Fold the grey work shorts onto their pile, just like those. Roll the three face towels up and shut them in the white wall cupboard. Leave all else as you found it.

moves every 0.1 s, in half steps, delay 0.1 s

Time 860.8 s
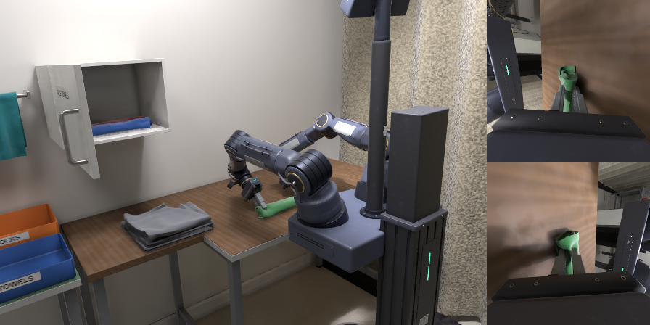C517 R556664646545564438537423448012e586584649 L511664613546564438462577551015e490585583

hold
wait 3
R502500499500500500518
hold
hold
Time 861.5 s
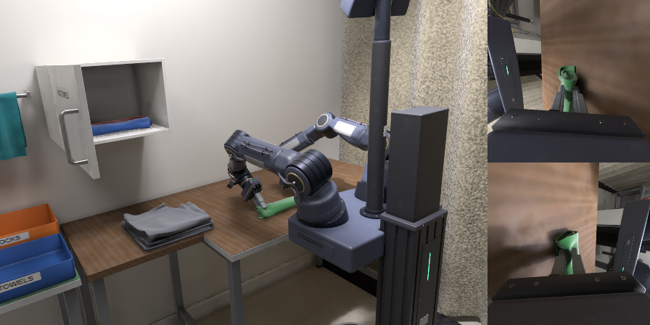C517 R556664646545563437537423449011e586585649 L511664613546564438462577551015e490585583

hold
R501498498
hold
hold
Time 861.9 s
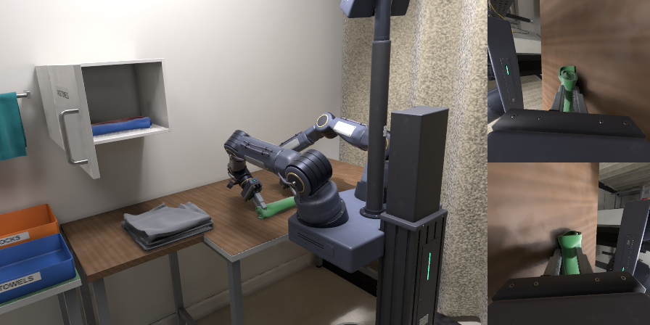C517 R556664646545563437537423448029e586584649 L510664613546564438462577551015e490585583

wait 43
R503498497
R505494495
R505492495
hold
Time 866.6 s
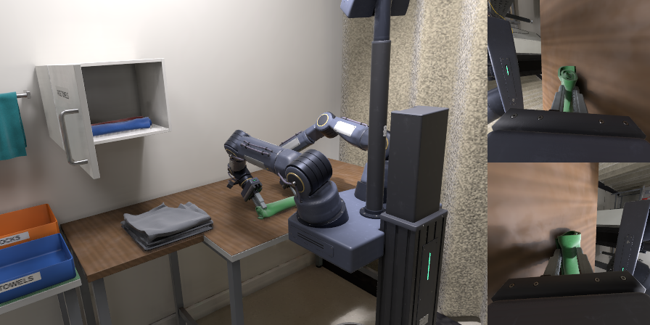C517 R556664646545564438537423448029e587583649 L510664613546564438462577551015e490585583

hold
hold
R495496505505500505500
R486490518513500511500
R481482522521500515500
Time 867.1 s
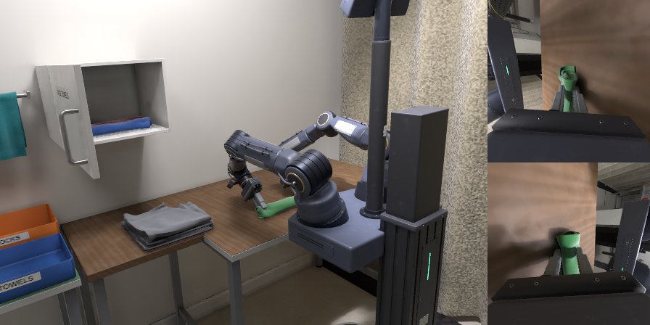C517 R556663647544566439539425447029e588581649 L510664613546564438462577551015e490585583

R484476511526500518500
R489472497528500519500
R488468487529500521500
R485470481529500521500
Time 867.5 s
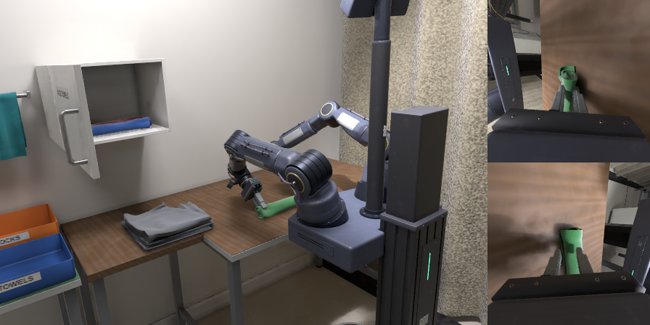C517 R552658648534581452547441434029e593566648 L510664613546564438462577551015e490585583

R484474479530500521500
R486484479530500521539
R491494482530500521500
R493500483529500521500
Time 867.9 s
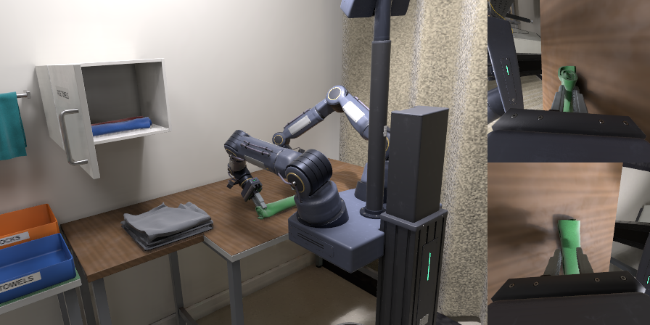C517 R549654644521593471555464424029e598551643 L510664613546564438462577551015e490585583

R493500483529500523500
R495500481531500523500e514456475
R495500481530500521500
R497502480530500521500
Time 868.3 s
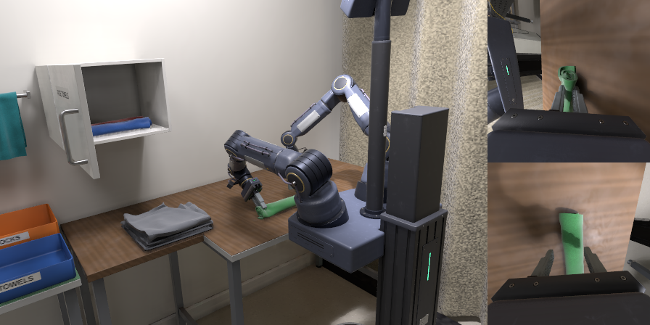C517 R548655641506600493558491419068e602541638 L511664613546564438462577551015e490585583

R499502482531500523500
R500498484524500518500
R499496490
hold
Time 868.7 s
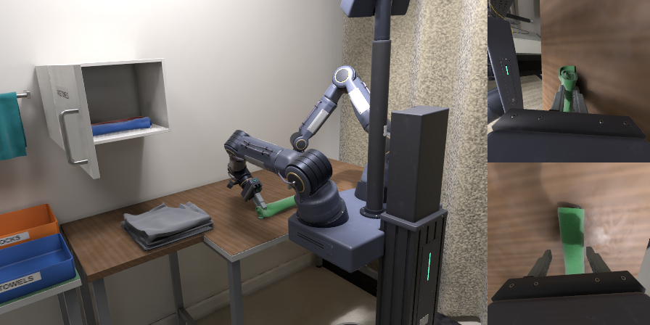C517 R547655638492599511558514420068e599534630 L510664613546564438462577551015e490585583

hold
hold
R505514495505500503500
R506528492507502504500
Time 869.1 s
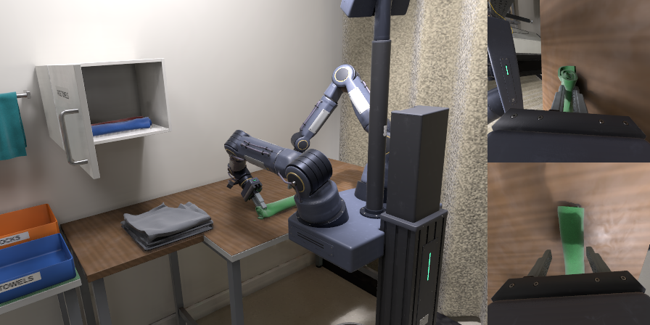C517 R547655638492599511558514420068e598534629 L510664613546564438462577551015e490585583

R504538493
R501536498502500501500
R502536499
R502534499
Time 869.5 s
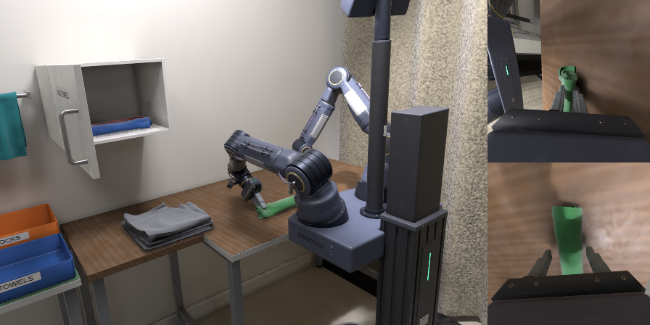C517 R548663637490598514557517420068e591537628 L510664613546564438462577551015e490585583

R502522499
hold
hold
R501498498500500500497
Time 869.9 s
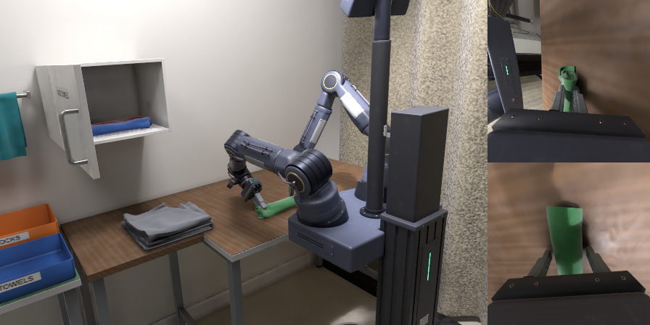C517 R548667637490598514557518420068e588538628 L510664613546564438462577551015e490585583

R499498498
hold
hold
hold
R502498499500500500497
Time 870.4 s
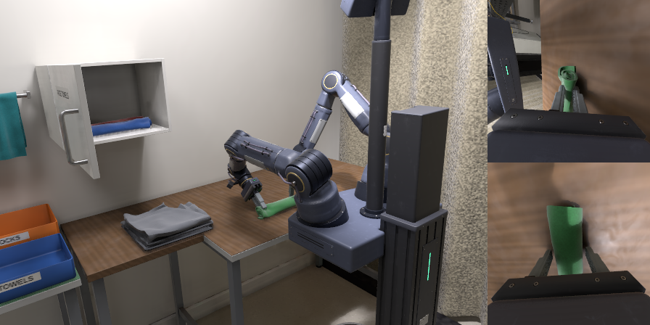C517 R548667637490598514557517420065e589538628 L510664613546564438462577551015e490585583

hold
R501498498500500500497
hold
hold
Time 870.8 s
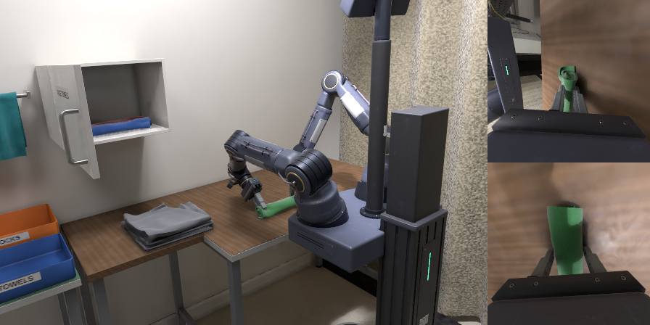C517 R548667637490598514557517420059e589538628 L510664613546564438462577551015e490585583

R502500499500500500497
hold
R500498500500500500497
hold
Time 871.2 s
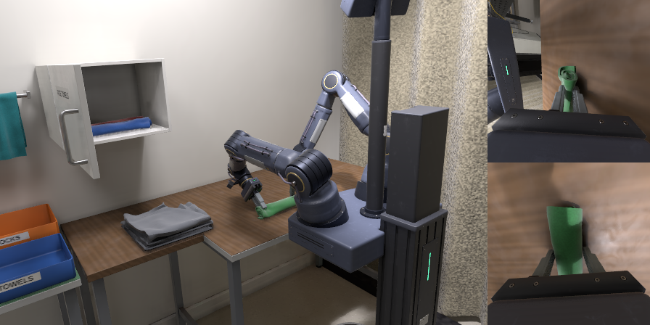C517 R548667637490599514557517420053e589539629 L510664613546564438462577551015e490585583

R501498498500500500497
hold
R501498498501500502497
hold
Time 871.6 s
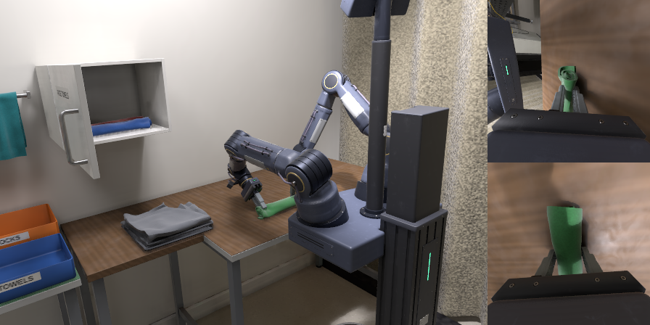C517 R548666637490599514557517420047e589538629 L510664613546564438462577551015e490585583

hold
hold
R502500499502500499497
R502498499
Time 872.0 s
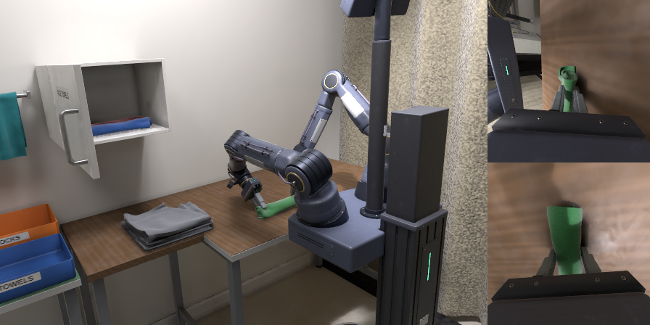C517 R548666637489598514557518420044e589538628 L510664613546564438462577551015e490585583

R501498498500500500497
hold
R499498498500500500497
hold
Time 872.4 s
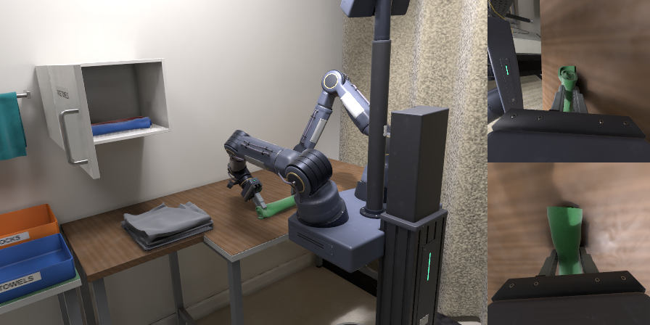C517 R548666637490598514557518420038e589538628 L510664613546564438462577551015e490585583

hold
R502500499
R502500499500500500497
hold
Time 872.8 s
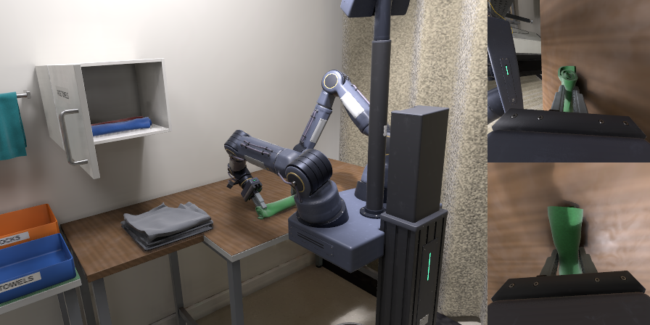C517 R548666637490598514557518420035e589538628 L510664613546564438462577551015e490585583

R501498498500500500497
hold
R501498498500500500497
hold
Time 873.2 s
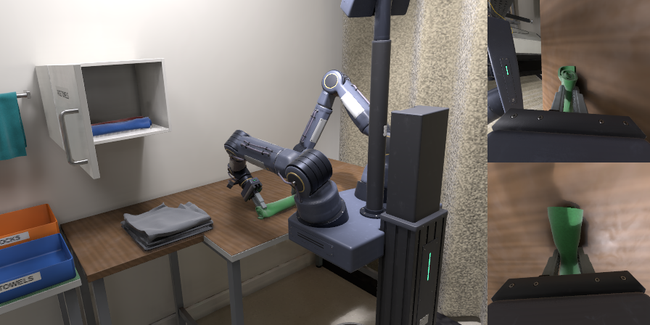C517 R548666637490598514557518420030e589538628 L510664613546564438462577551015e490585583

hold
hold
R500498500500500500497
hold
R502498499500500500497
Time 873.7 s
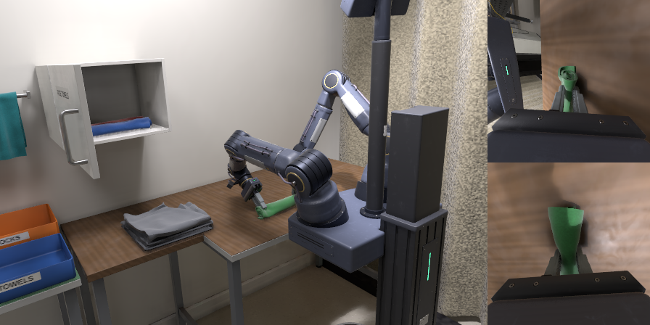C517 R548666637490598514557517420027e589538628 L510664613546564438462577551015e490585583

R501500498
R501500498500500500497
hold
R502498499500500500497
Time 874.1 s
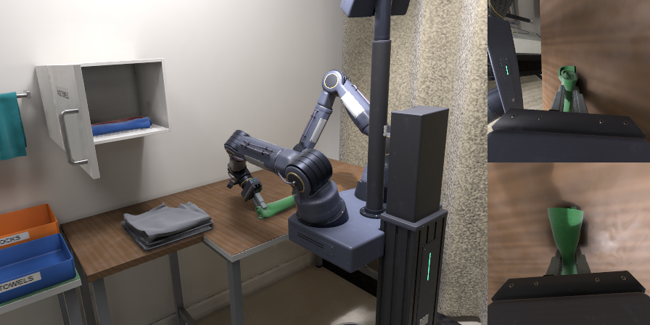C517 R548666637490599514557517420023e589538628 L510664613546564438462577551015e490585583

hold
hold
R499500498
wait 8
L501500498500500500517
hold
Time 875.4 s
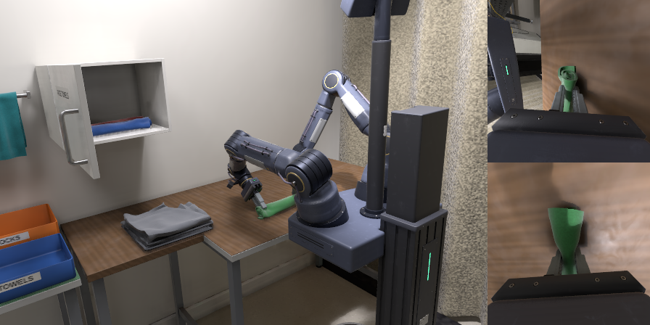C517 R548666637490599514558517420022e589538629 L510664613546564438462577551015e490585583

hold
hold
L502498499
hold
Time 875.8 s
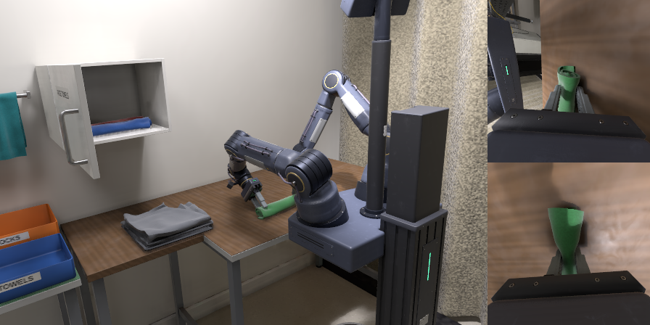C517 R548666637490599514558517420022e589538629 L511664613546564438462577551032e490585583

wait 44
L501496498
L503494495
L505494495
L503496495
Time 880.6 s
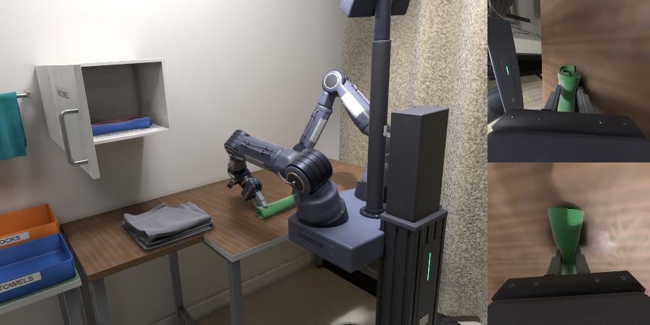C517 R548666637490599514558517420022e589538629 L511663613546564438462577551032e490584583

hold
hold
L495496505505500505500
L486490518513500511500
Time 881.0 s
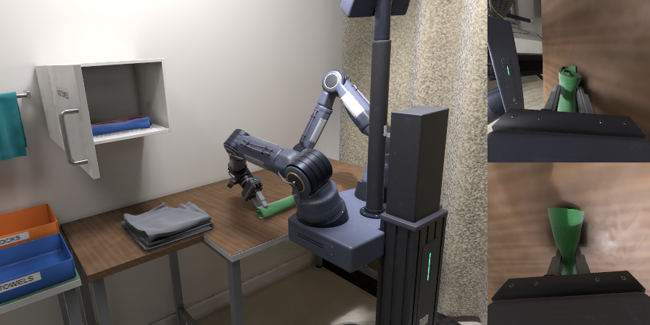C517 R548666637490599514558517420022e589538629 L511663613545565439462576552032e490583583

L485482523521500515500
L494478516526500518500
L505472511528502519500
L515468508529500521500e495424468
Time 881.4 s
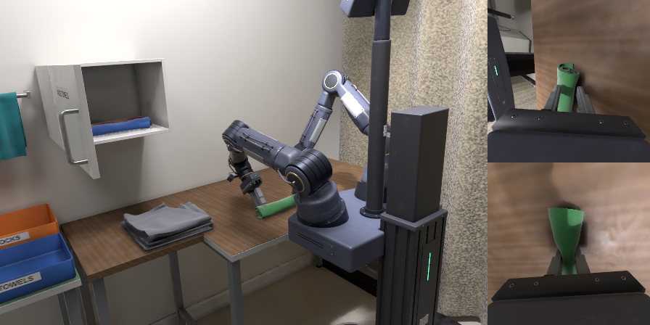C517 R548666637490599514558517420022e589538629 L509659617536579450453561564032e489571579

L522468506530500521537
L524474504530500521500
L522484504529500521500
L518494504531500523500
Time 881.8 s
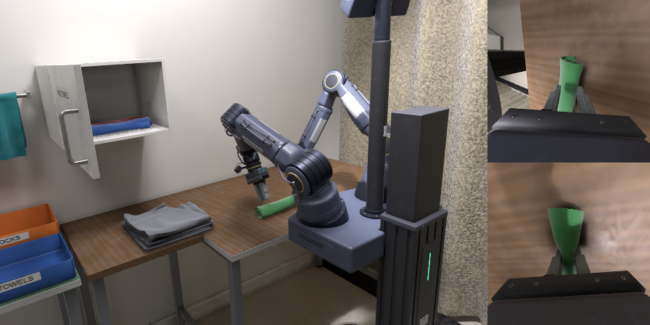C517 R548666637490599514557517420022e590538629 L513654618522592469445538575034e490556572

L516500500530500521500
L516502498530500521500
L518500499529500521500
L518500497529500523500
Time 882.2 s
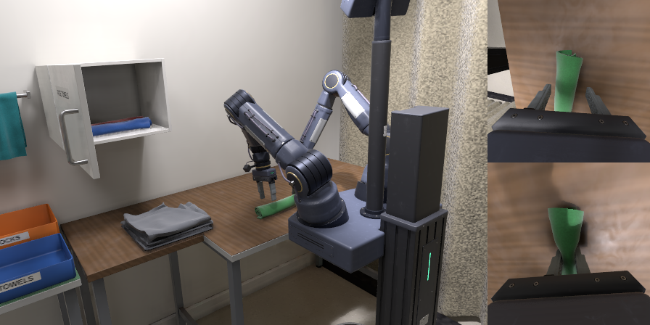C517 R548666637490599514557517420022e589538629 L516655618507599489441513580069e495545568

L517500495531500523500
L517500493530500521500
L515498494523500517500
L509498495512500507500
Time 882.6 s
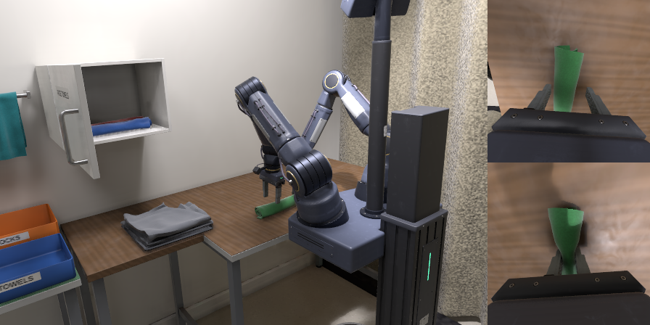C517 R548666637490599514557517420022e589538629 L520655618492599510441488580069e506535567

hold
L499500498500500500500
hold
hold
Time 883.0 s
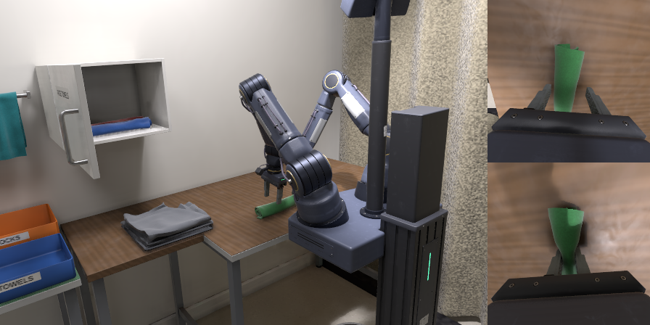C517 R548666637490599514557517420022e589538629 L520655618492599511442486580069e507535567

hold
L499514498503504503500
L499530498505506505500
L502536499505506503500
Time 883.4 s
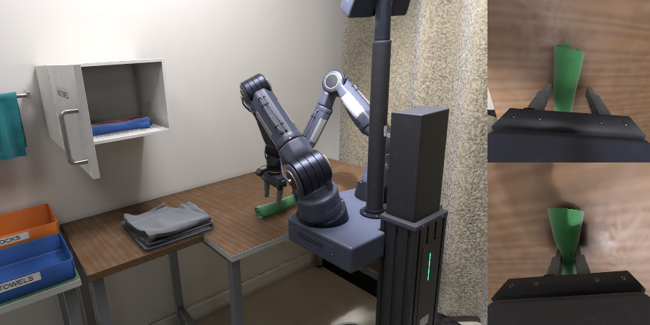C517 R548666637490599514558517420022e589538629 L520658617490599513444484581069e508535569

L500536500
L500536500
L502534499
L501520498
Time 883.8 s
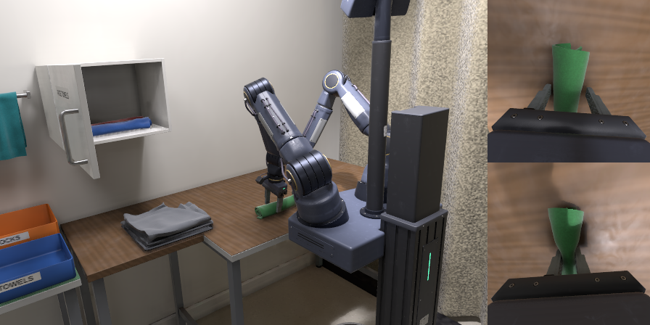C517 R548666637490599514558517420022e589538629 L520666618490599514445483581069e510539574

hold
hold
L499498498500500500497
hold
hold
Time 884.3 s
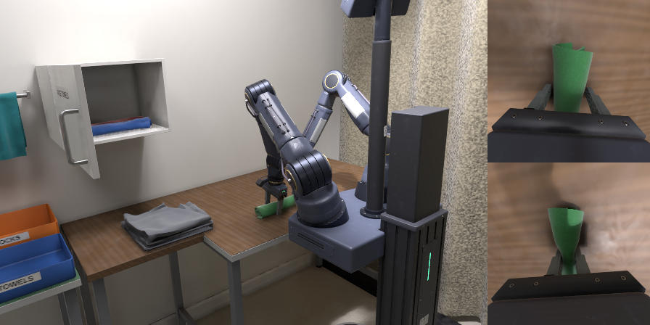C517 R548666637490599514558517420022e589538629 L520667618490599514445483582069e511540575

L502498499
L502498499500500500497
hold
L499500498500500500497
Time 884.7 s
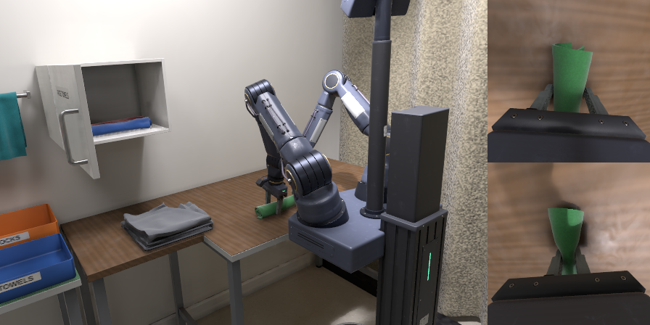C517 R548666637490599514557517420022e589538629 L520666618490599514445483582063e511540575

hold
L501498498500500500497
L501498498
L501498498501500502497
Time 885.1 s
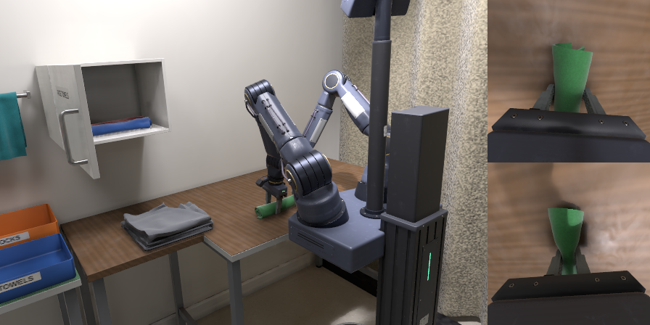C517 R548666637490599514558517420022e589538629 L520666618490599514445483582057e510540575

hold
L501498498500500500497
hold
L500498500502500499497
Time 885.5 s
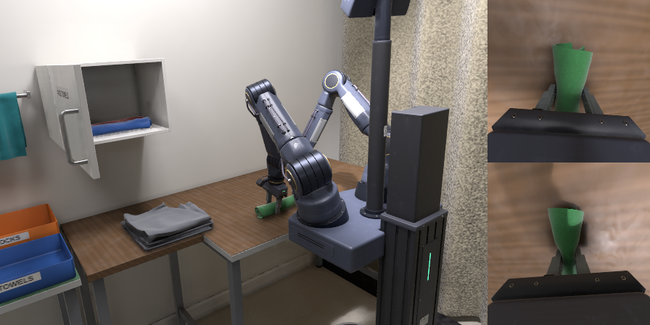C517 R548666637490599514558517420022e589538629 L520666617490599514445483582051e511540575

hold
hold
hold
L501498498500500500497
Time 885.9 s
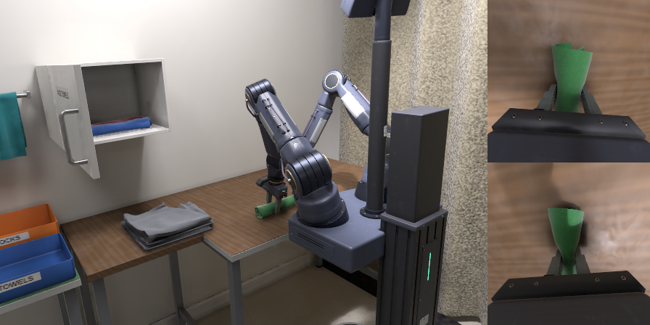C517 R548666637490599514558517420022e589538629 L520666618490598515445482581048e511540575

hold
L501498498500500500497
hold
L500498500500500500497
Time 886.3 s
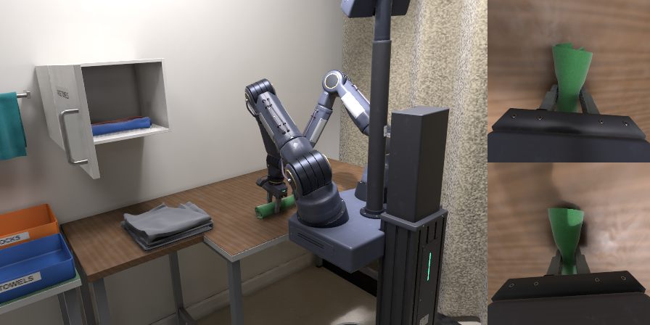C517 R548666637490599514557517420022e589538629 L520666618490598514445483582042e511539575

hold
hold
hold
L501500498500500500497
hold
